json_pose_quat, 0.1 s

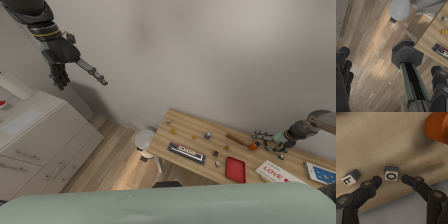R 357 -660 38, 0 -4 -100, 78 62 -3, 31, tips 0 -26 145, 23 102 130, 0 23 146, -23 102 129. L 489 298 464, 0 0 -100, 0 -100 0, 126, tips 0 76 145, 23 -74 147, 0 -74 147, -23 -74 147. Base. Camera 129 -5 728, 61 -3 -79, -4 -100 0
{"right": {"position": [0.357, -0.660, 0.038], "rotation": [0.009, 0.433, 0.901, -0.019], "gripper": 0.031, "thumb": [0.000, -0.026, 0.145], "index": [0.023, 0.102, 0.130], "middle": [0.000, 0.023, 0.146], "ring": [-0.023, 0.102, 0.129]}, "left": {"position": [0.489, 0.298, 0.464], "rotation": [0.000, -1.000, 0.000, 0.001], "gripper": 0.126, "thumb": [0.000, 0.076, 0.145], "index": [0.023, -0.074, 0.147], "middle": [0.000, -0.074, 0.147], "ring": [-0.023, -0.074, 0.147]}, "base": [0.000, 0.000, 0.000]}

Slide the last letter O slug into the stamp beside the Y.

{"right": {"position": [0.357, -0.660, 0.028], "rotation": [0.010, 0.433, 0.901, -0.020], "gripper": 0.029, "thumb": [0.000, -0.024, 0.144], "index": [0.023, 0.102, 0.128], "middle": [0.000, 0.024, 0.146], "ring": [-0.023, 0.102, 0.128]}, "left": {"position": [0.489, 0.299, 0.464], "rotation": [0.000, -1.000, 0.000, 0.000]}}
